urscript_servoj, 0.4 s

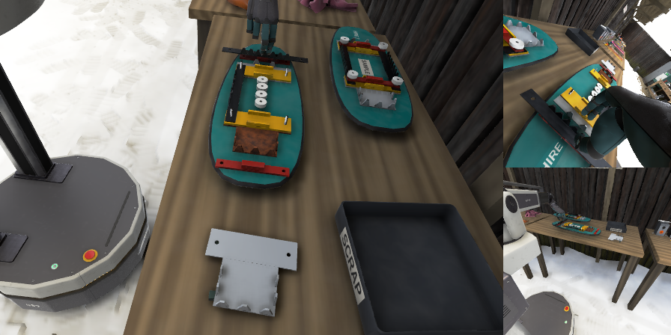R joints -23 85 198 -36 -96 105, 701 157 938, 0 0 -100, 13 -99 0, 35, tips 15 23 122, 24 72 122, 6 72 123, -8 31 78, -18 32 70. Torso joints 693. Base. Camera 684 -661 1338, 3 68 -73, 99 7 10
servoj([-0.4003, 1.4906, 0.198, -0.6208, -1.6704, 1.8357])
rq_move(160)
set_thumb([0.015, 0.023, 0.122])
set_index([0.024, 0.072, 0.122])
set_middle([0.006, 0.072, 0.123])
set_ring([-0.008, 0.031, 0.078])
set_little([-0.018, 0.032, 0.070])
set_torso([0.693])
set_base([0.000, 0.000, 0.0000])

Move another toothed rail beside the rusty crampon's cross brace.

servoj([-0.2652, 1.4878, 0.077, -0.5917, -1.1938, 1.1730])
set_index([0.024, 0.073, 0.122])
set_middle([0.007, 0.073, 0.122])
set_ring([-0.008, 0.031, 0.077])
set_little([-0.018, 0.033, 0.070])
set_base([0.000, 0.000, -0.0003])
